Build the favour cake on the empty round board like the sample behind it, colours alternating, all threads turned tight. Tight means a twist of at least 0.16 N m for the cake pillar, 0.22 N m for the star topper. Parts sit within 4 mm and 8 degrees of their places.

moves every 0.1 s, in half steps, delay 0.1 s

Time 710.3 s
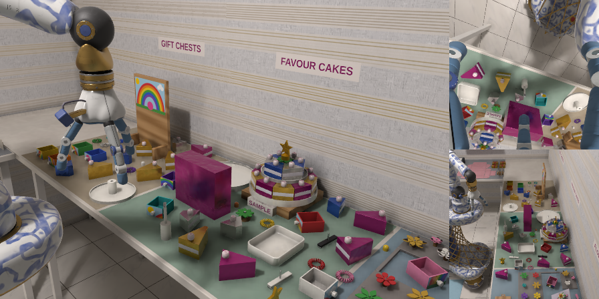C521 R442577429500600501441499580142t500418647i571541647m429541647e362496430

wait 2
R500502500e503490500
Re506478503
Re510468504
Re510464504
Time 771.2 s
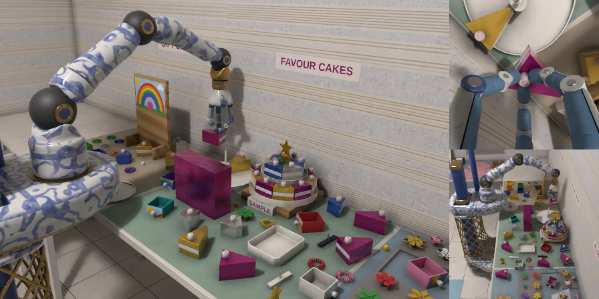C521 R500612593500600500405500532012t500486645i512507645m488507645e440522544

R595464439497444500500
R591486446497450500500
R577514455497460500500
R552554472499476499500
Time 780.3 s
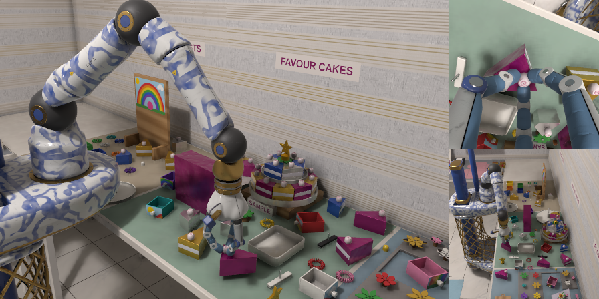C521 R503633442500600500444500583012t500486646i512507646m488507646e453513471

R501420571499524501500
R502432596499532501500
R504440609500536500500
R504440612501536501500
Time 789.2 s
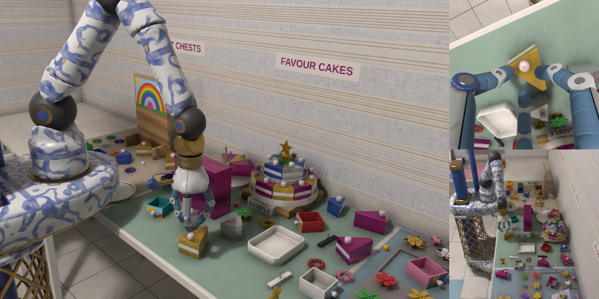C521 R481630460500600500512500599030t500477646i520512646m480512646e440500484

R501536499t500502499i497498499m503498499
R500528500t500505498i493496497m507496497e521518498
R500518500t500503501i497498501m503498501
R500512503i498499501
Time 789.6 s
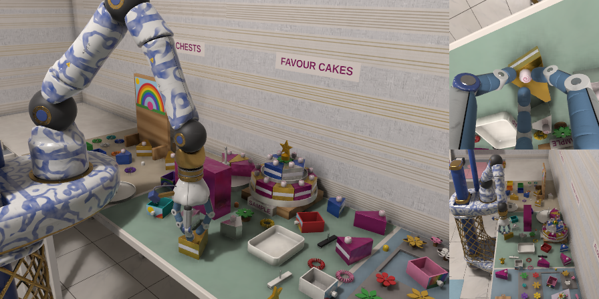C521 R481637460500600500512500599020t500481645i515509645m485509645e446504483

R500506500t500502502i499499502m501500502
R500502500t500501500i499499500m501499500
Rt500505498i493496497m507496497
Rt500505500i497498500m504498500
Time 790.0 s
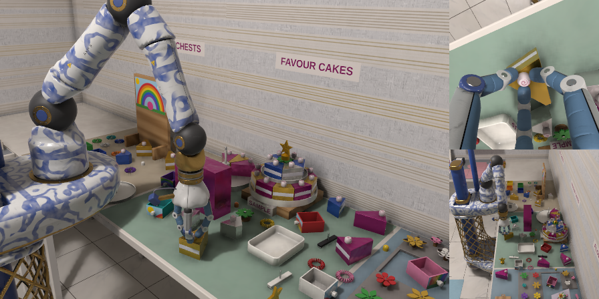C521 R482638460500600500512500599016t500484646i513507646m486508646e447505482

Rt500503499i497498499m503498499
Rt500506497i493496496m507496496
Rt500509495i488493493m511493493
hold
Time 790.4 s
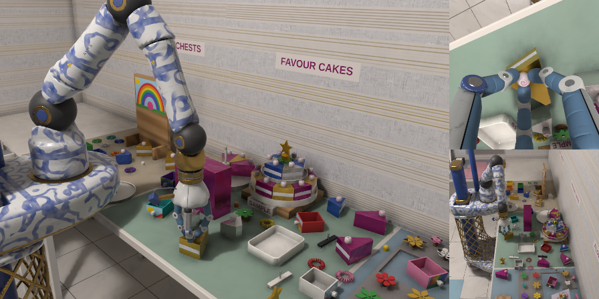C521 R482638460500600500512500599013t500485646i512507646m488507646e447505482

Rm510494494
hold
hold
R500476500
R500448500
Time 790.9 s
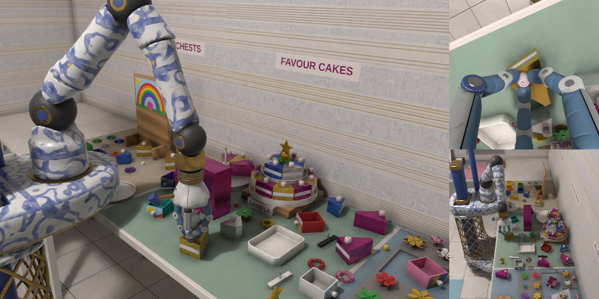C521 R482637460500600500512500599012t500485646i512507646m488507646e446504483

R503418508500496500500
R507400518499490501500
R515392536499480501500
R521390550499474501500
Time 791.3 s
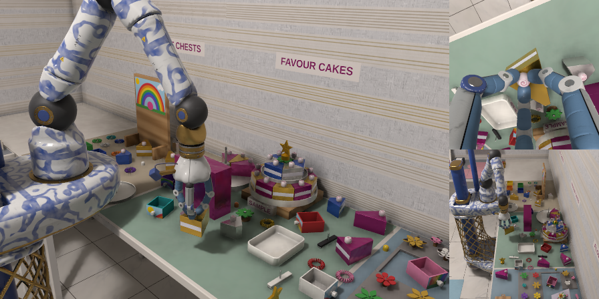C521 R483617464500600499505501600012t500485646i512507646m488507646e433495489

R522392558500470503500
R525398560500468503500
R531418574500462500500
R539442590500454500500
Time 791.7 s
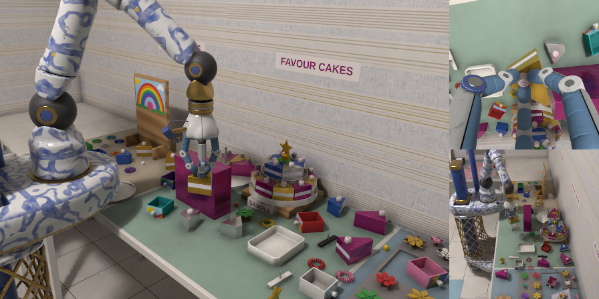C521 R488597477500600499481501598012t500485646i512507646m488507646e421490493

R543472602500448503500
R548492612500442503500
R549500616500440503500
R548500615501440501500
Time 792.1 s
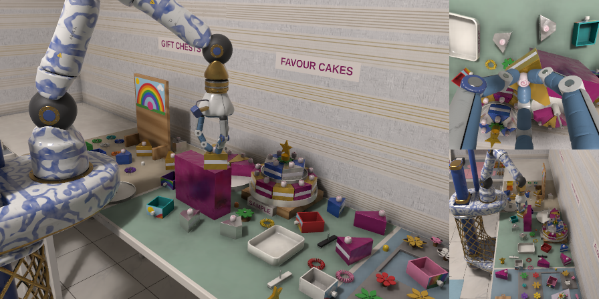C521 R498593500499600498444501583012t500485646i512507646m488507646e427492498

R546500616501440501500
R546502614500442500500
R546514614500442500500
R546528611501444501500
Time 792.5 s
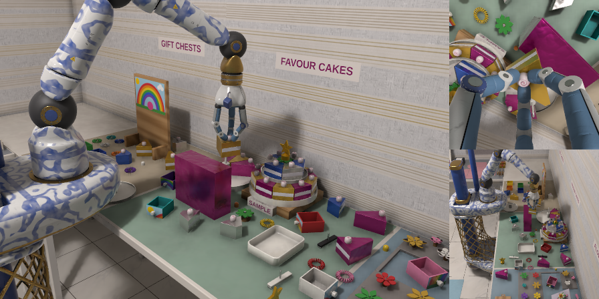C521 R507594524499600497415500552012t500485646i512507646m488507646e437498506

R545546604501446501500
R542560598503450500500
R540570597503454500500e556568551
R540570594501460499500
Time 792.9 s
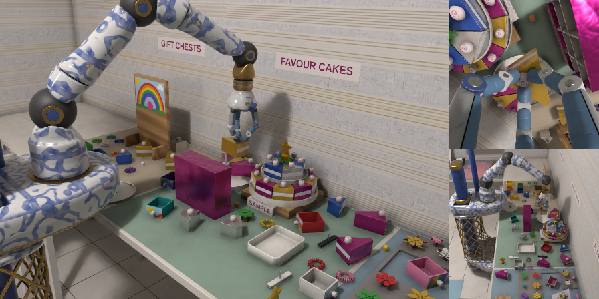C521 R516606545498600497402498517012t500485646i512507646m488507646e449511515

R539568587501474499500
R533564576501488499500
R522554549
R512542525
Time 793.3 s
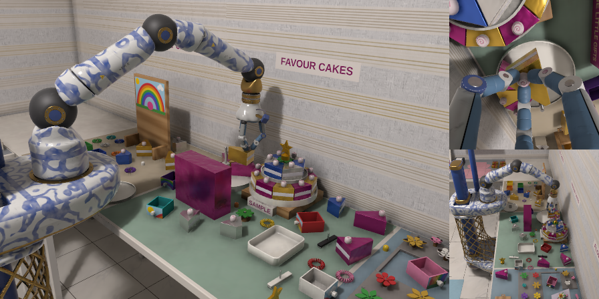C521 R522617560498600496400498505012t500485646i512507646m488507646e457523523

R504524507
hold
hold
hold
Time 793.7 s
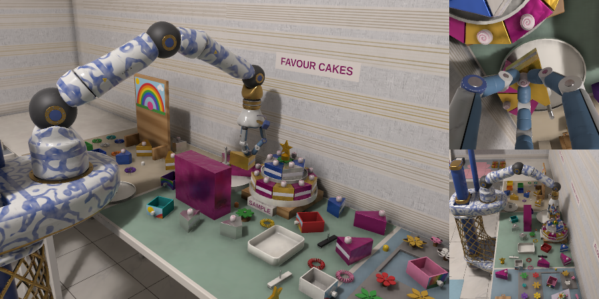C521 R523622562499600497400499505012t500485646i512507646m488507646e459528526

hold
R500506503501500499500
R503516506
R502530504
R501540501
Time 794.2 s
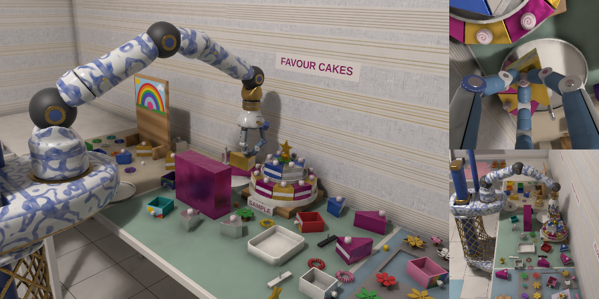C521 R523623562499600497400499505012t500485646i512507646m488507646e459529526

R500540500
R500534500
R497522503
R496512504
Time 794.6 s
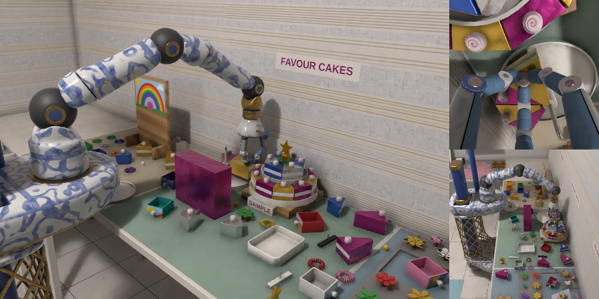C521 R524631562499600497400499505012t500485646i512507646m488507646e461533527

R499508504
R500508500
R503508500
R503506500t500507497i492495496m507496497
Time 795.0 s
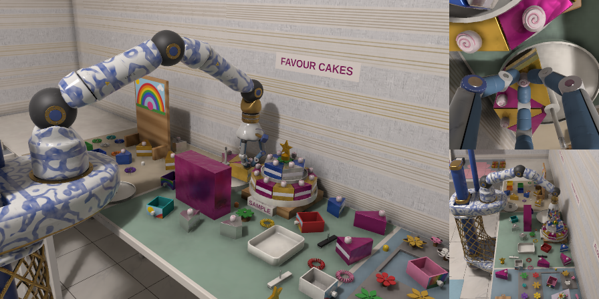C521 R523634563499600497400499505012t500485646i512507646m488507646e461534527

R501506501t500502499i497498499m502499499
R500506500t500499500i501500500m499500500
R499502499t500499500i501501500m499500500
Rt500498500i501501500m498501500
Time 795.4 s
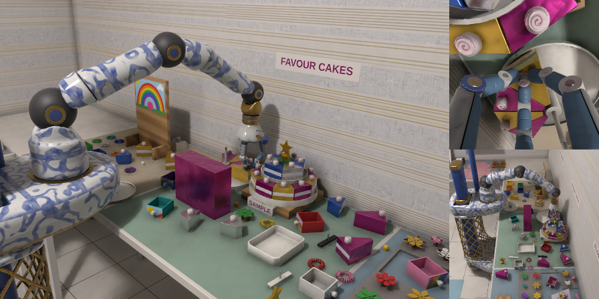C521 R524635563499600497400500505015t500484646i513507646m487508646e462535527

Rt500498500i502501500m498501500
Rt500496500i503502500m497502500
R500498500t500497500i504502500
Ri503502500m497502500
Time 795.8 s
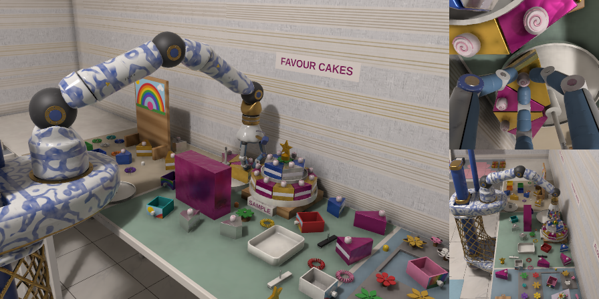C521 R523635563499600497400500505019t500481646i515508646m485509646e462535527

Rt500499500
Ri502501500
R499488501
R496464502
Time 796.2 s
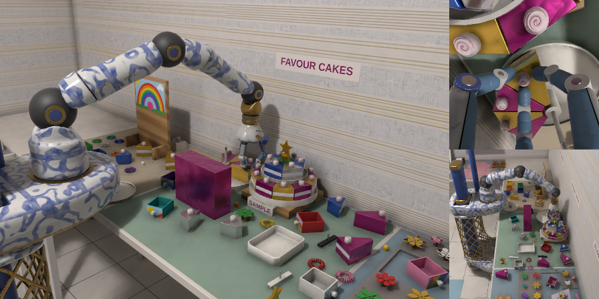C521 R523634563499600497400500505026t500479646i518510646m482510646e461534527

R482438505501502499500t500497500i503502500m497502500
R459420511501504499500
R432420518501508499500i502501500
R414434523501510499500
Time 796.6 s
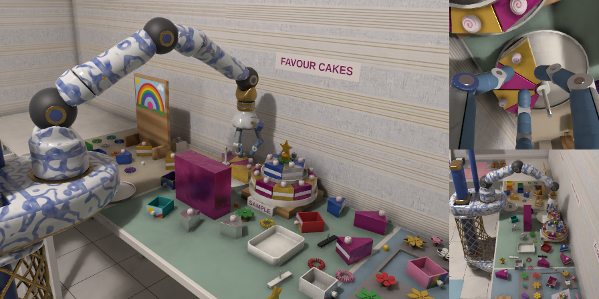C521 R518622565501600498400501507031t500477646i521512646m480512646e457526526

R399458528503512497500
R387482531504512498500
R379498534504514498500e430446513
R379508531503514500500
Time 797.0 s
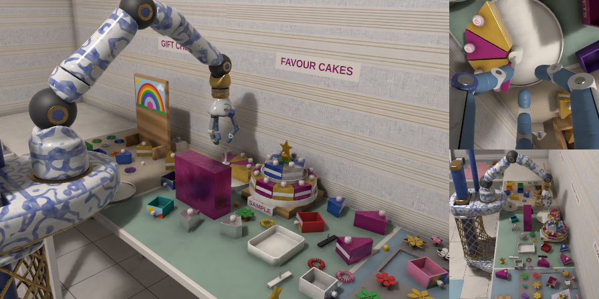C521 R493614572503600501402503517032t500476646i521512646m479512646e439507527

R379512534501514499500
R383512535503512497500
R388512545504512498500
R392514557504514498500
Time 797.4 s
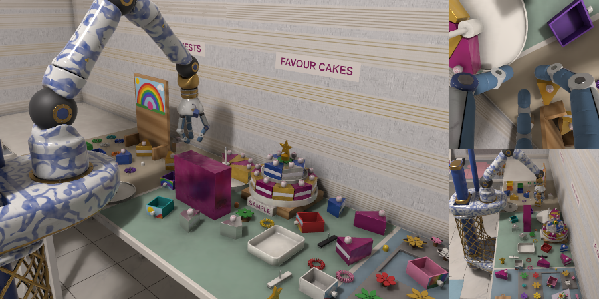C521 R469617579506600503404505527032t500476646i521512646m479512646e426501530

R400516570504514498500
R408514581504512498500
R417514587503510500500
R417516592503508500500
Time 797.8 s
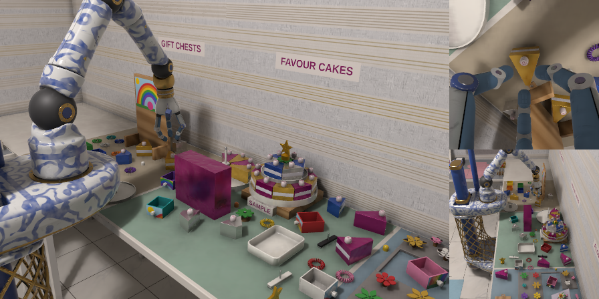C521 R449620596508600505407506536032t500476646i521512646m479512646e417502539

R417516592e457530556
R417516592503502500500
R421516588
R427516582
